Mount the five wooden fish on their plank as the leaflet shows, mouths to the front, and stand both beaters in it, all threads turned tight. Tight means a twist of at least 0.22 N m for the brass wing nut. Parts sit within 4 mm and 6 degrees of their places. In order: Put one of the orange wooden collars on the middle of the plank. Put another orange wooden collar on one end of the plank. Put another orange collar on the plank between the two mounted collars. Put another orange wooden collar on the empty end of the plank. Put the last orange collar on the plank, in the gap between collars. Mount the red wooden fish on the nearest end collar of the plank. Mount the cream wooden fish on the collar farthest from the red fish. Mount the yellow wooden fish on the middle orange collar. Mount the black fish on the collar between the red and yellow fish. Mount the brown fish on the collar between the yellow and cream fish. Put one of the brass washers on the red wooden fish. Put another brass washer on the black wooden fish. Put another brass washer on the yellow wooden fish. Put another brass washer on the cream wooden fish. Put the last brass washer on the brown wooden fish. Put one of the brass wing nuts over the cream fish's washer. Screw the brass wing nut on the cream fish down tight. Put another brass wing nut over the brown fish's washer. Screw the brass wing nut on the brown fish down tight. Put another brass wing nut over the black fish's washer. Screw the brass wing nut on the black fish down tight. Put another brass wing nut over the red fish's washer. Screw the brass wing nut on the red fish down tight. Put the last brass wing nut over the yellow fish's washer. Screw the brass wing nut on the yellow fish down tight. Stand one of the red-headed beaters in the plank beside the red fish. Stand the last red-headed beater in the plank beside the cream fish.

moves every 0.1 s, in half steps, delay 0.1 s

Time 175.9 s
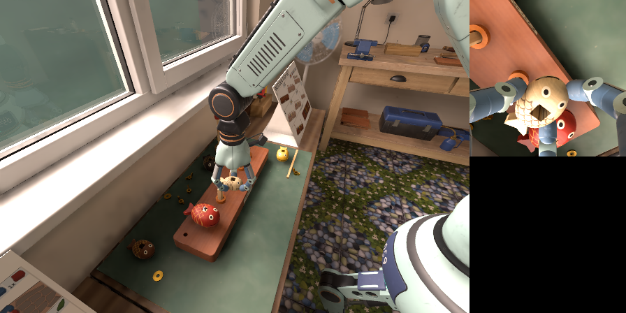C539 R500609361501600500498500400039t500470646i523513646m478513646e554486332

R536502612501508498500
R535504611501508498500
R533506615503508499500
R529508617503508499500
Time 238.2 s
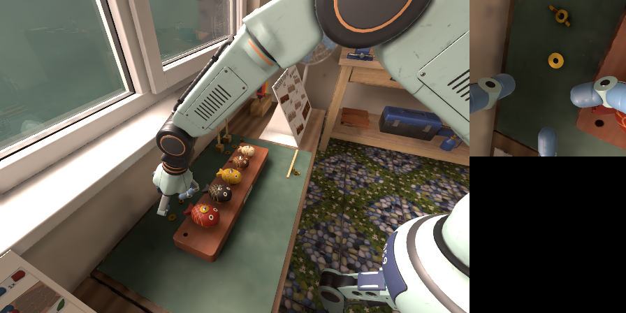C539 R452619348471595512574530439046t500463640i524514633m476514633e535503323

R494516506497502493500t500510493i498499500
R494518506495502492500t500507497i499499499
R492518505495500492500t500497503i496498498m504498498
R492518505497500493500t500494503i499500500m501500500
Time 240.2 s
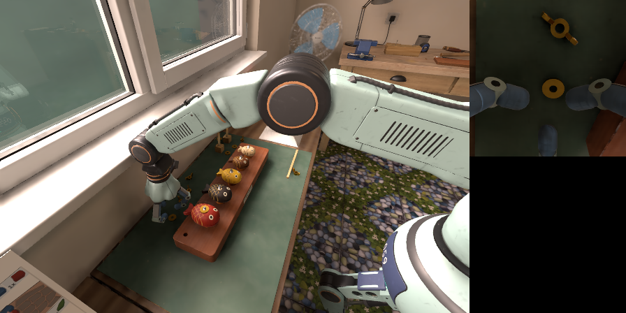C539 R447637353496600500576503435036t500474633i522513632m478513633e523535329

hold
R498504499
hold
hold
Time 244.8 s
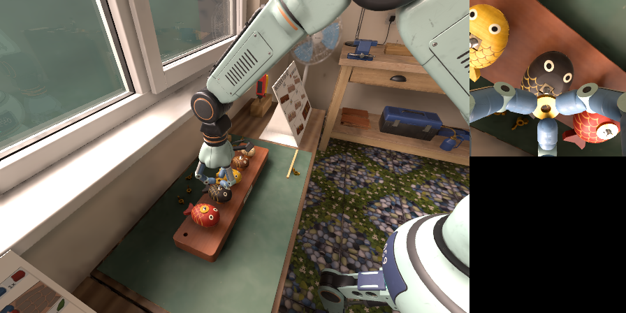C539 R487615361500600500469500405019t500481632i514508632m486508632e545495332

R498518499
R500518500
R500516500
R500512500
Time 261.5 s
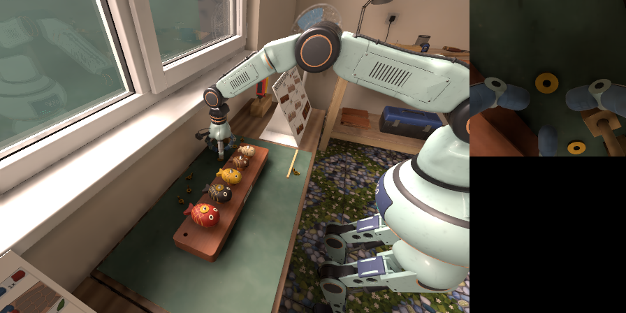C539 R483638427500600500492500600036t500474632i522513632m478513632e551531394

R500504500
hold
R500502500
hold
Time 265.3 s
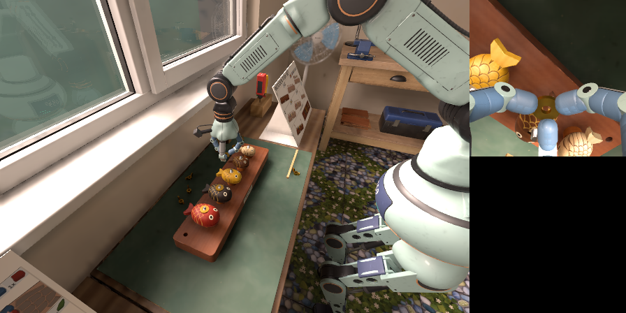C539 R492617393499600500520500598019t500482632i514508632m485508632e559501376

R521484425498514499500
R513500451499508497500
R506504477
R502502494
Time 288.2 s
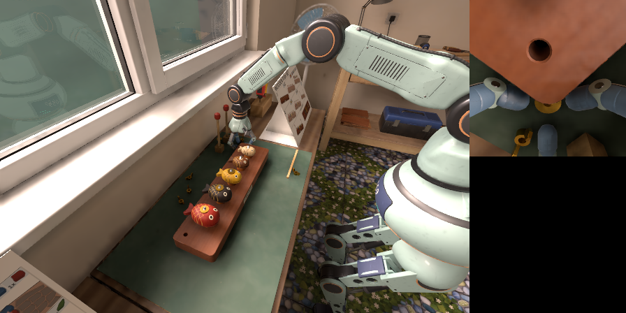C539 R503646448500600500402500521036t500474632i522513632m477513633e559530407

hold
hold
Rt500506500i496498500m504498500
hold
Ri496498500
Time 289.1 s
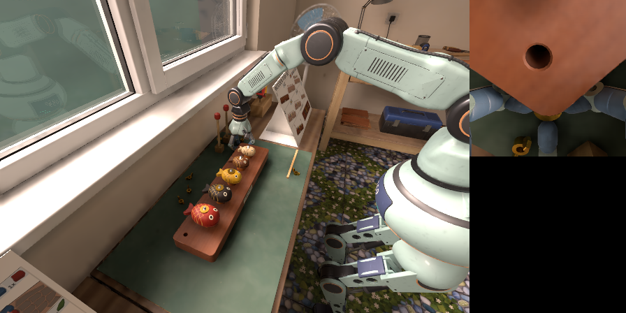C539 R504646448500600500402500521022t500481632i516510632m483510632e559531407

Rt500503500i496497500m504498500
Rt500500499i499499499m501499499
Rt500502498i497498497m503498497
Ri496497497m504498497
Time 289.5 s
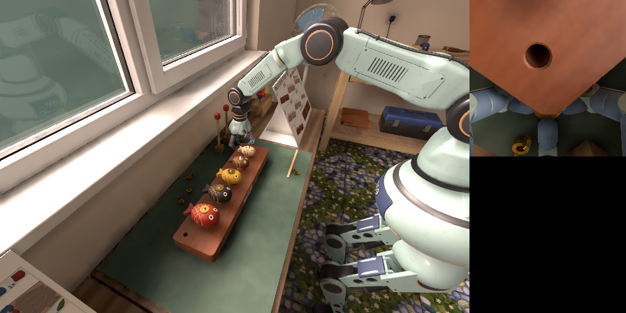C539 R503646448500600500402500521019t500482632i515509632m485509632e559531407

hold
Ri496498498m503498499
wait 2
Rt500501499i498499499m502499499
Rt500500499i500499500m501500500
Rt500498500i502501500m498501500
Rt500495500i504502500m496502500
Rt500492501i507505500m493504500
Rt500494501i508505501m493504501
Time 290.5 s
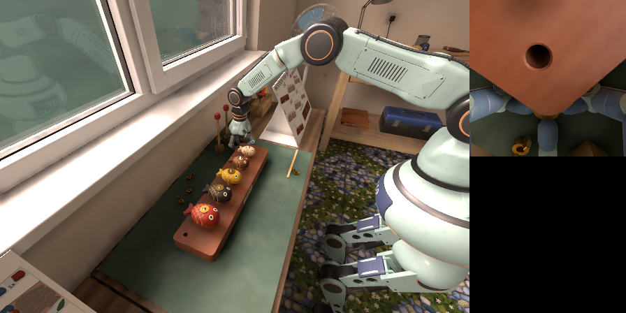C539 R504646448500600500402500521024t500479632i517510632m483510632e559531407

Ri507504501
Ri505503501m498501501
Ri504502500
hold
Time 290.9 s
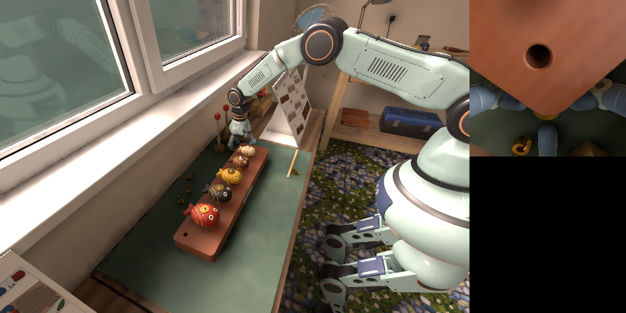C539 R504646448500600500402500521036t500474633i523514632m478513632e559531407

Ri502501501
hold
Ri500499501
Ri499499501m499501501
hold
R500488500i498499501
R500462500498500499500i498499501
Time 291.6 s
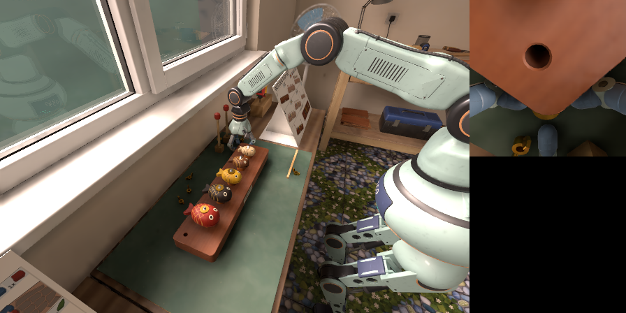C539 R504646448500600500402500521037t500474633i524514633m478513633e559530407

R500452500i498499500
R500466500m500500499
R500486500
hold
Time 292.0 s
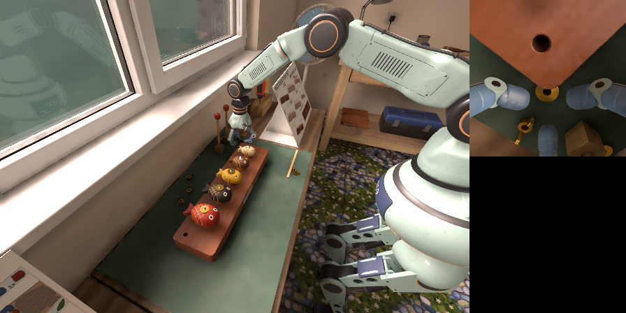C539 R504638448500600499402500521036t500474633i523513633m477513633e560525406

R500498500
hold
hold
R500518500502500501500
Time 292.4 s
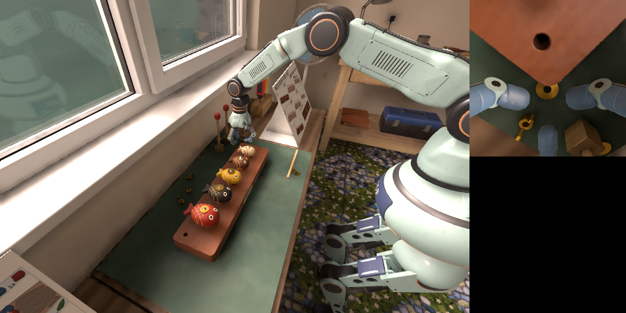C539 R504638448500600499402501521036t500474633i522513633m477513632e560525406

R502534501
R502540501
R500536500
R500524500
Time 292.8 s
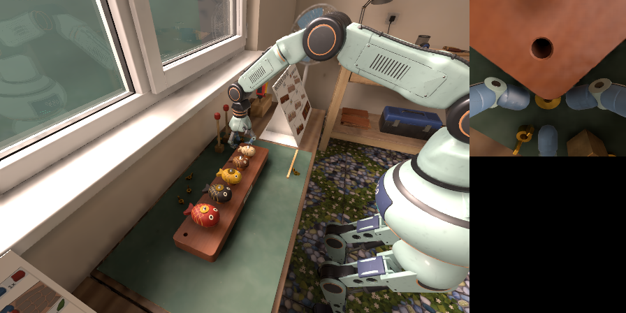C539 R504645448500600500402500521036t500474633i522513633m477513632e559530407

hold
hold
Rt500505500i496498500m504498500
hold
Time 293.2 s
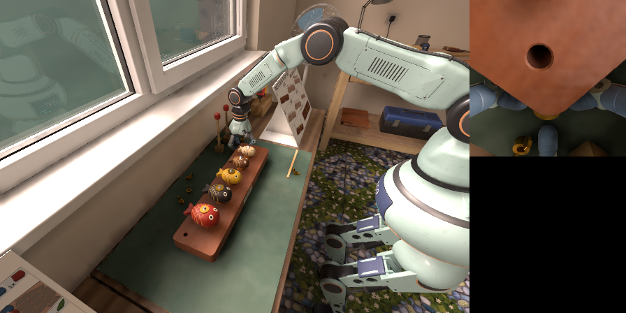C539 R504646448500600500402500521035t500475633i522513632m478513632e559530407

Rm504498500
Rt500503500i496498500m504497500
Rt500503500i496498500m504497500
Ri496498500
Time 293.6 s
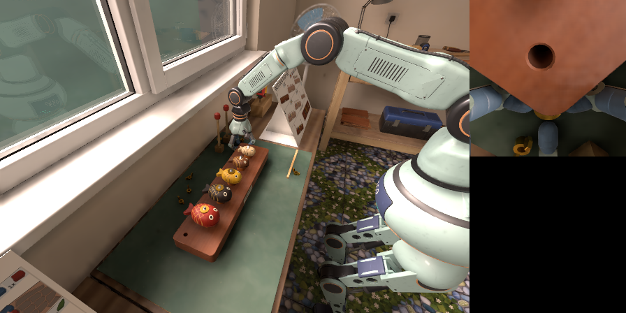C539 R504646448500600500402500521024t500480632i517510632m483510632e559530407

Rt500503500i496498500m504498500
Rt500503500i496498500m504498500
Rt500499500i500499500m501500500
Rt500501499i497498498m503498498
Rt500502498i496497497m504498497
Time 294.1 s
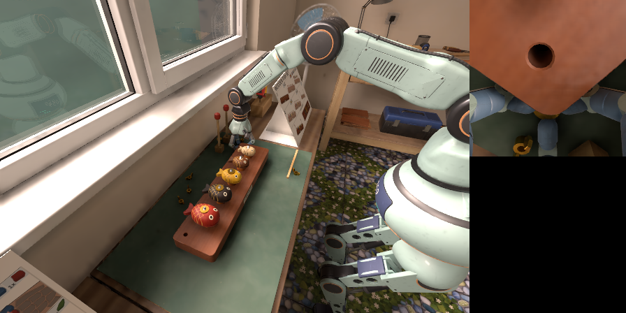C539 R504646448500600500402500521020t500481633i515509633m485509632e559530407

Ri496498497
Rm503498498
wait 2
Rt500501499i498499499m501499499
Rt500500501i500499500m501500500
Rt500498500i502501500m498501500
Rt500495500i504502500m496502500
Rt500492501i508505500m493504500
Rt500492501i508505501m493504501
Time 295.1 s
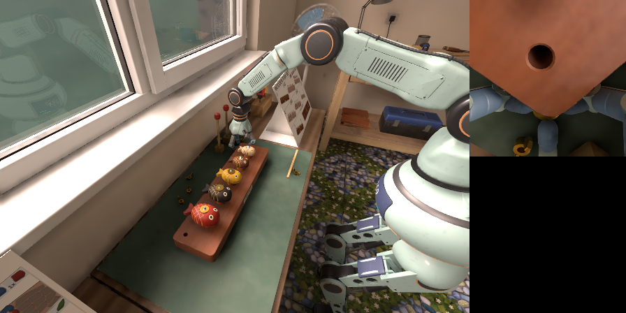C539 R504646448500600500402500521026t500478632i518510632m482510632e559531407

Rt500493501i508505501
Rm498501501
hold
Ri500500501
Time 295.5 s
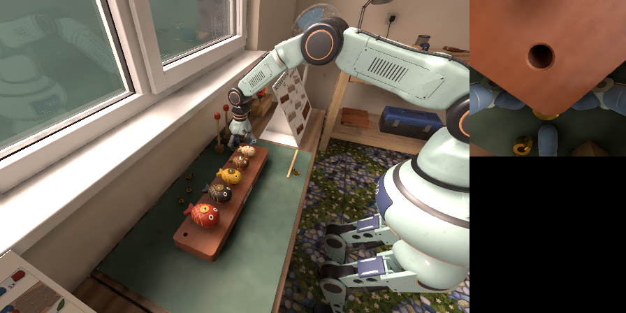C539 R504646448500600500402500521039t500471633i524514632m478513632e559530407

Rt500501500i498499500
Rt500503500i500499500
Rt500505499i497498499m503498499
Rt500506498i495497497m506497497
hold
Rm503498498
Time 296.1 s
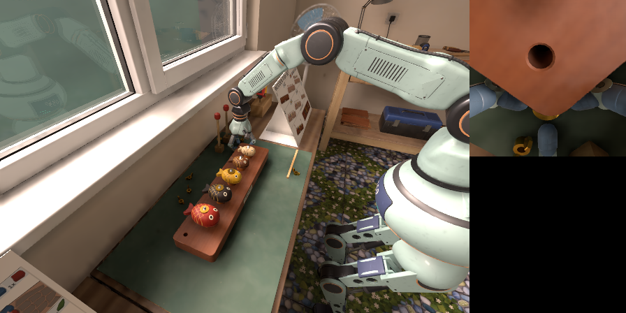C539 R504647448500600500402500521030t500476631i521512631m481511631e559531407

Rt500497501i503502502m495503502
Rt500496502
Ri503502503
R500484500t500500501i500500501m499500501
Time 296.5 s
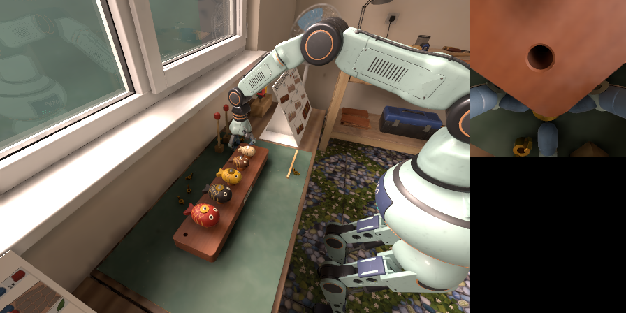C539 R504646448500600500402500521034t500475632i522513632m479512632e559531407

R501458498m500500501
R501452498t500499500i500500501m500500501
R500466500t500499500i501500500
R500484500
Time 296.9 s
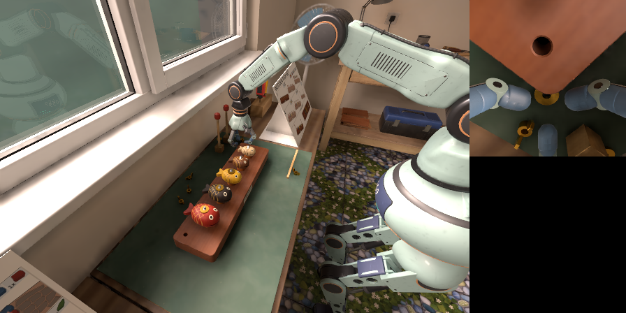C539 R504639448500600500402500521035t500475633i522513633m478513633e560524406

hold
hold
hold
R500518500
R500534500
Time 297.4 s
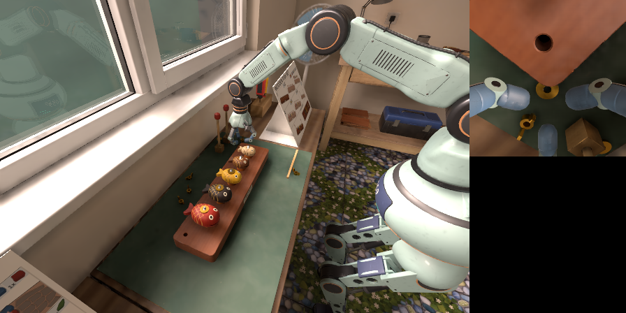C539 R504638448500600500402500521036t500474633i523513632m478513633e560525406

R500542500
R500538500
R500524500
hold
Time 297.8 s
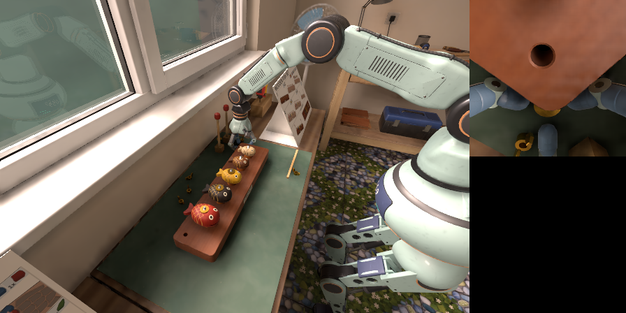C539 R504646448500600500402500521036t500474633i523513632m478513633e559530407

Rm499501500
Rt500505500i496498500m504498500
hold
hold
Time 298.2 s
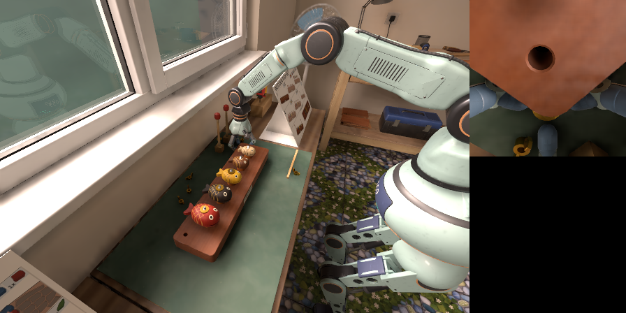C539 R504646448500600500402500521030t500478632i520511632m480511632e559530407

Rt500503500i496498500m504498500
Rt500503500i496498500m504498500
hold
Rt500503501i496498501m504498501
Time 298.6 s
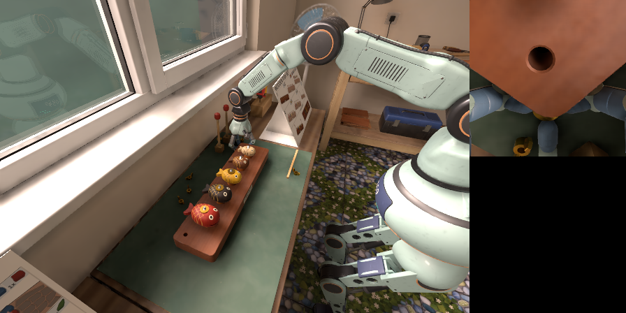C539 R504646448500600500402500521021t500481632i516509632m484509632e559530407

Rt500503501i496498501m504498501
Rt500499500i500501500m500499500
Rt500501498i497499497m502498497
Rt500502497i496498496m504497496
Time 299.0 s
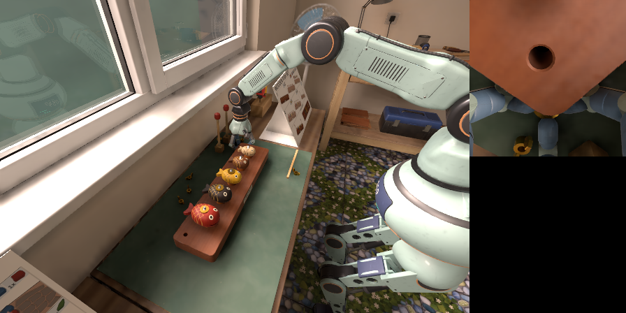C539 R504646448500600500402500521020t500481632i515509632m485509632e559530407

Rm504498497
Rt500503499i496497498m504498498
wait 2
R500474500
R501442496500496500500
R504412483500492500500
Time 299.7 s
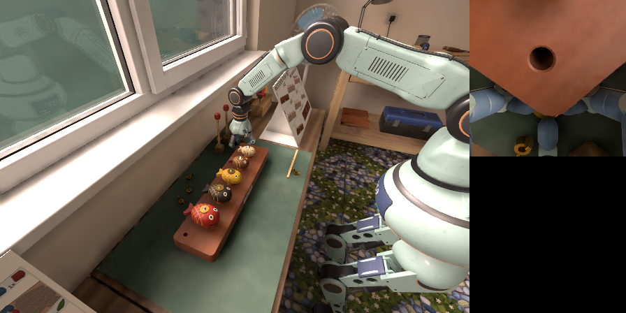C539 R504642448500600500402500521019t500482632i515509632m486508632e560525406

R509400468498490499500t500504498i495496497m505497498
R514404442498488499500
R520420420500486500500
R524442403500488500500
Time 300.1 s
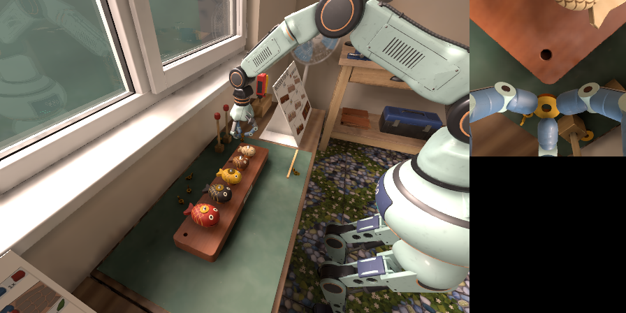C539 R506622438499600500401499512019t500482632i515508632m486508632e565505397

R526464400498488499500
R521488418
R515504445498494499500
R506508473
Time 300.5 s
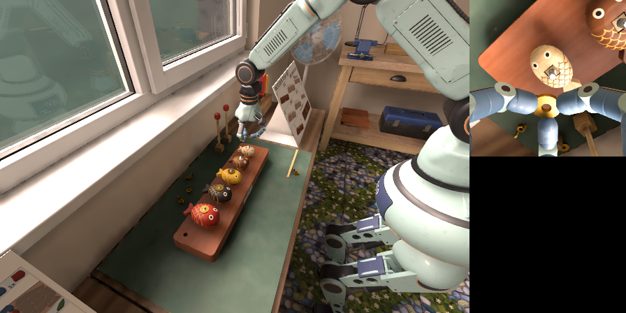C539 R511616419499600500400499505019t500482632i515508632m486508633e568495388

hold
R500500500498500499500
hold
hold
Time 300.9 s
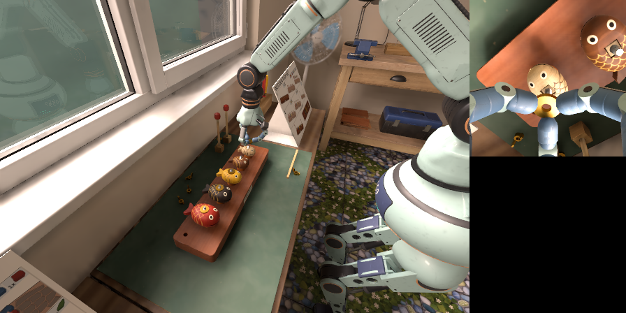C539 R512617417500600500400500504019t500482632i515508632m486508633e568495388

R496504502503500495500
R492510504507500493500
R493516503
R497518501503500499500
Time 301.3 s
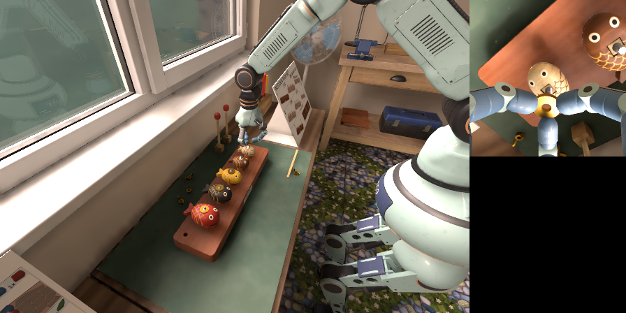C539 R511619418503600502400503504019t500482632i515508632m486508633e566498388

R502518501
R503516499
R500510500
R500506500
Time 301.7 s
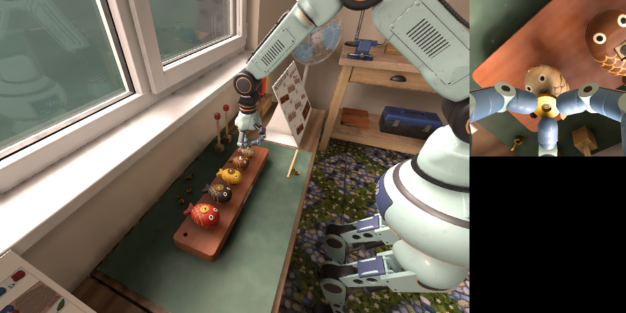C539 R511622418503600503400503504019t500482632i515508632m486508633e565499388

hold
hold
hold
R500508500
R500514500t500503498i497496497m504497497
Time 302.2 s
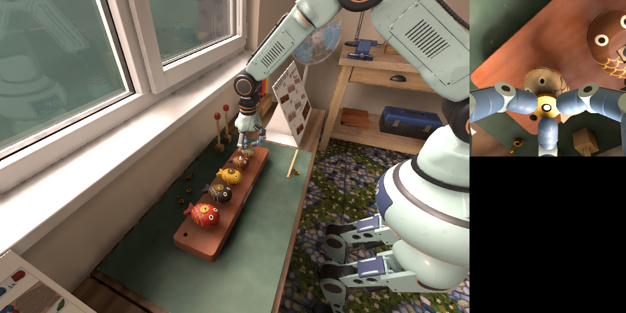C539 R511623418503600503400503504019t500482632i515508632m486508633e565500388

R500510500t500501499i499499499m501499499
Rt500499500i501501500m499501500
Rt500497500i503502500m497502500
Rt500494500i505503500m495503500
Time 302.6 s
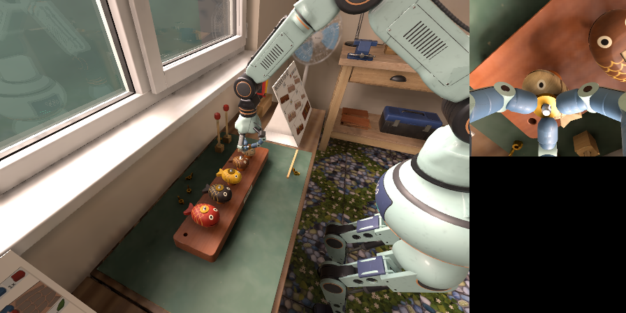C539 R511625418503600503400503504019t500481632i515508632m486508632e564501388

Rt500495500i505503500m494503500
hold
hold
hold
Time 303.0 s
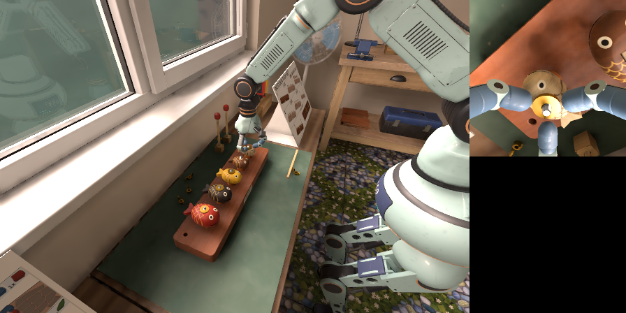C539 R511625418503600503400503504032t500476632i520511632m480512632e564501388

hold
hold
R500486507500494500500t500501500
R501470517503484499500
R506468542505460496500
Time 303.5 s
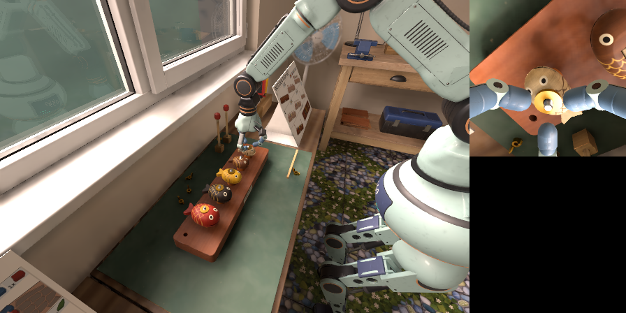C539 R511621420503600504400503498032t500476632i521512632m479512632e565499388

R512476565506434494500
R513484578507422493500
R512488580510424492500
R512492568507438493500
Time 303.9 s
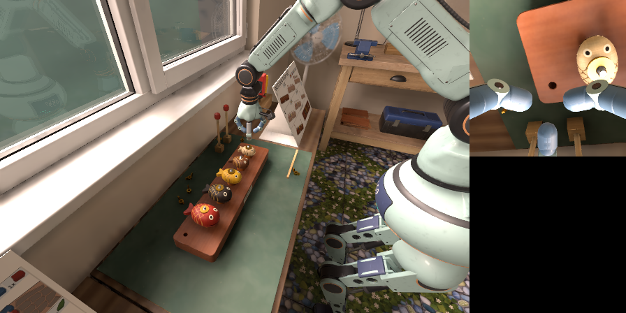C539 R514617436504599512415509448031t500476632i521512632m479512632e568499393

R508492549506456494500
R504496527504476498500
R502498508
R501500503501500498500
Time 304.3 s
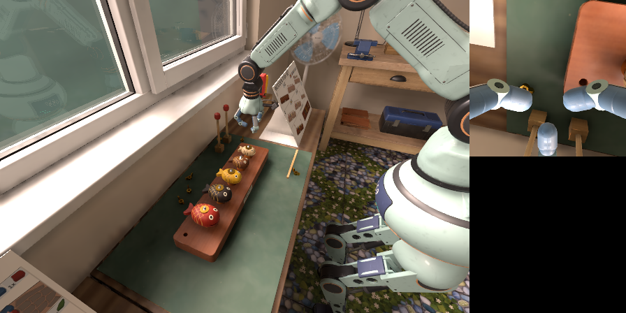C539 R515616443503599515428512431031t500476632i521512632m479512632e569500395

R500500500
hold
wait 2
Rt500496503i503502503m497502503
Rt500479509i520512511m480512511
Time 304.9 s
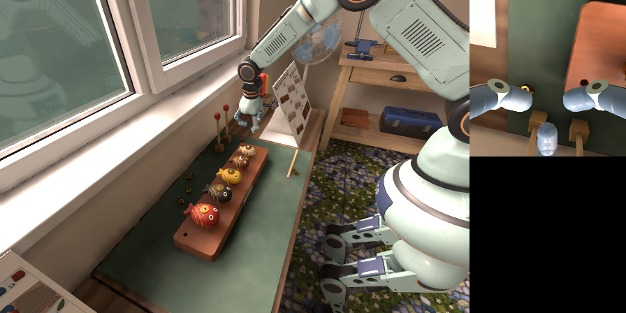C539 R515616443504599515428513432031t500476632i521512632m479512632e568500395

Rt500452511i546527512m457525513
Rt500429497i561536500m442533502
Rt500441491i555532488m449529492
Rt500460484i534520484m466520486
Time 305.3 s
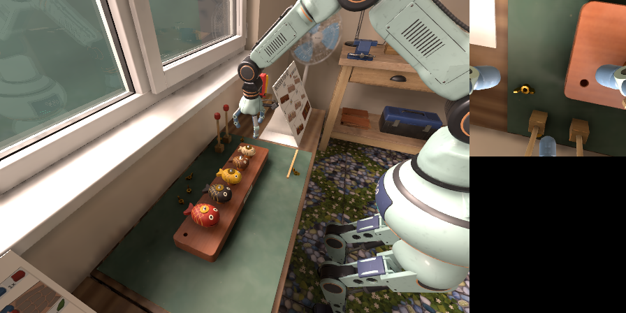C539 R515616443504599515428513432142t500419642i570541644m433538645e568500395

Rt500483489i517510488m482511488
Rm489507491
Rt500497497
R500498500
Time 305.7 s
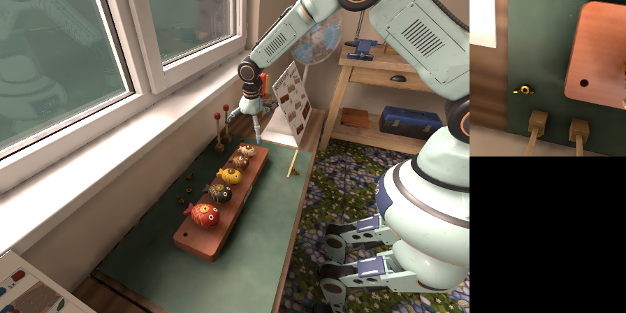C539 R515616443504599515428513432142t500392628i595555629m406554631e568500395

R493484500
R483466503500498500500
R472458520502486501500
R464458543503470502500
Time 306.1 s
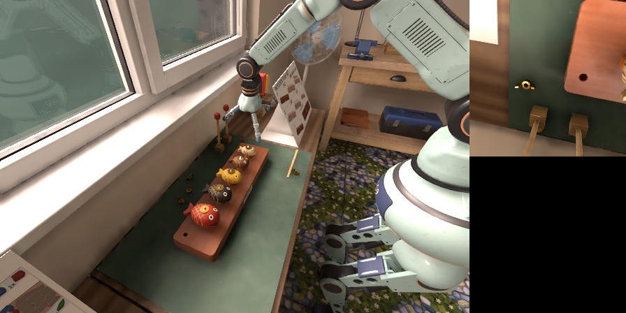C539 R512611444503599515430513430142t500392627i595555629m404556629e569499395

R465470570504458501500
R471482591506452499500
R478498601507450497500
R482514603507448493500
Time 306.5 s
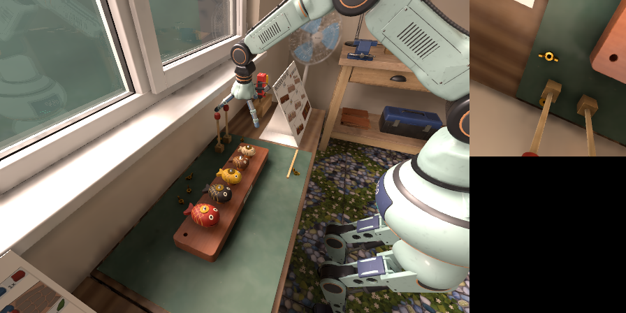C539 R505605460498598519455516412142t500392627i595555629m404556629e568507402

R483540594509450489500
R482566577510452485500
R483586554509452482500
R483598529511454481500
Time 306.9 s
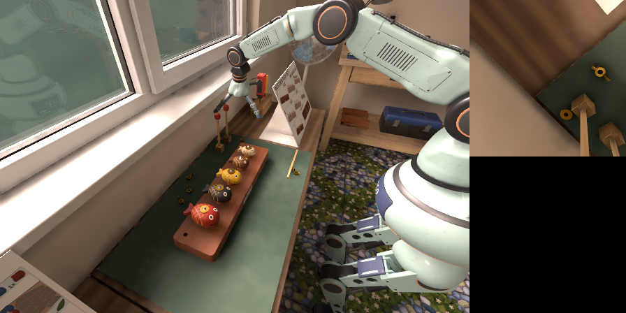C539 R502615479500597524493523403142t500392627i595555629m404556629e563528412

R487590513508466484500
R489568502504480491500
R493540500502490497500
hold
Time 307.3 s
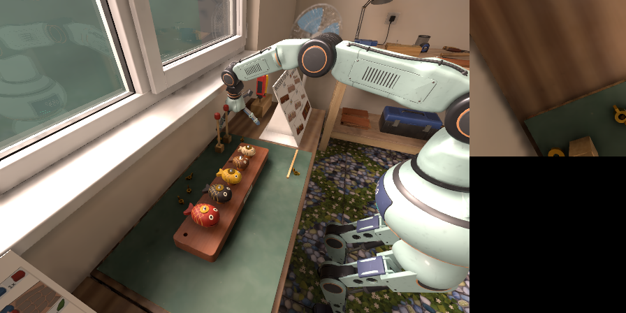C539 R499632482505596528517526405142t500392627i595555629m404556629e560543413

hold
R504512498
R507524497
R506528499
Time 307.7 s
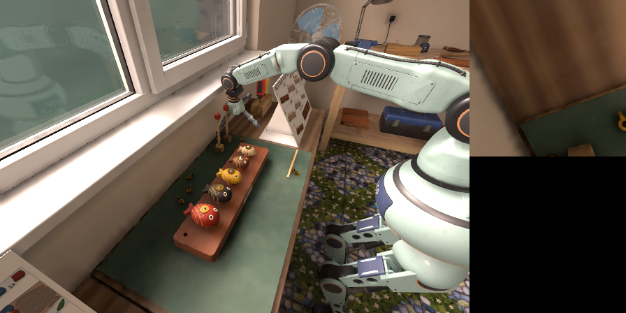C539 R500635481504596528518527405142t500392627i595555629m404556629e560544413

R502528504
R502524504
R501516503
R499510502
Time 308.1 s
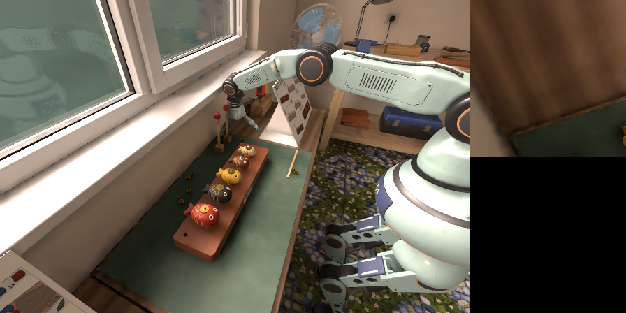C539 R500640482504596528518527405142t500392627i595555629m404556629e560548413

R500506500m499500499
Rm501499500
hold
hold
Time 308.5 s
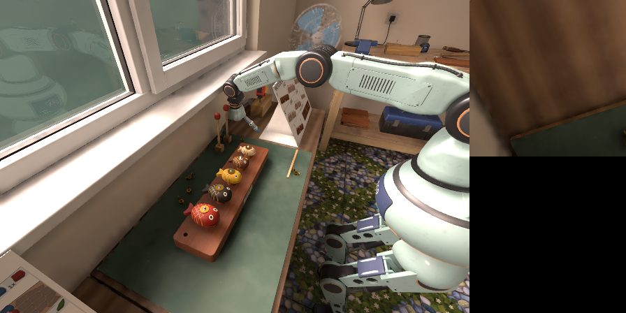C539 R500641482504596528518527405142t500392627i595555629m403556627e560548413

R507502507502500497500m501500500
R516502513
R521504516
R523504516
